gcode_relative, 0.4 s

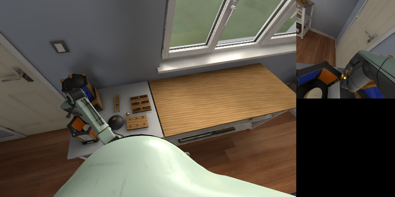R 571 406 930, 0 0 -100, 46 89 0, 12, tips 18 35 149, 21 78 151, 8 53 85, -13 50 75. Base. Camera 101 -13 1667, 56 -10 -82, -18 -98 0

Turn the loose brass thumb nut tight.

G91 G1 X0.0 Y0.0 Z0.0 A0.0 B0.0 C0.0 S6.8
M100 (thumb) -16.9 6.8 0.1
M100 (index) 16.6 -6.8 0.1
